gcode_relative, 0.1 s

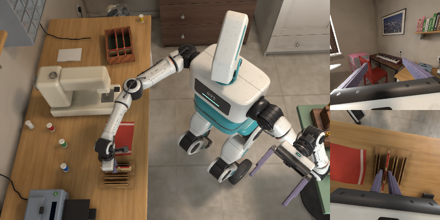R 632 -171 -4, 0 0 -100, 69 73 0, 20. L 345 423 397, 100 1 -7, 2 -99 13, 128. Base. Camera 782 441 1463, -33 -39 -86, -72 69 -5

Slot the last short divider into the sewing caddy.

T1 G91 G1 X0.0 Y0.0 Z0.0 A0.0 B0.0 C0.0 S0.0
